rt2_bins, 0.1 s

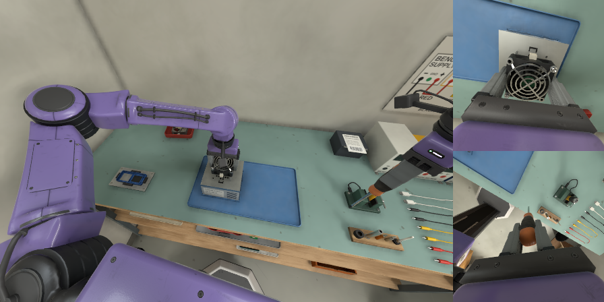R 399 -275 342, 0 0 -100, 74 -67 0, 29. L 461 130 144, 0 0 -100, -10 100 0, 80. Base. Head 16 50. Camera 124 22 642, 62 18 -77, 28 -96 0

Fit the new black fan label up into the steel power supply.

0 128 128 128 128 128 128 205 128 128 128 128 128 128 67 128 128 128 128 128
